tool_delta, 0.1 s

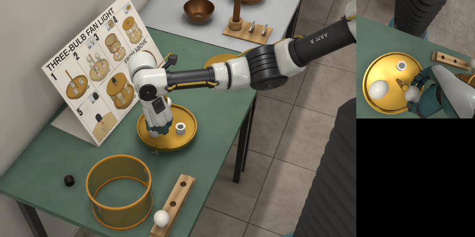R -79 1017 898, -30 88 37, 63 47 -62, 32, tips 14 22 124, 24 70 125, 6 69 125, -10 40 62, -21 39 56. Base. Camera 1115, -1 75 66, 100 1 0

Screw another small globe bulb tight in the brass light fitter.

R499500500498526551485t504529491i498485496m500485495r500500497l501501499 B500500500
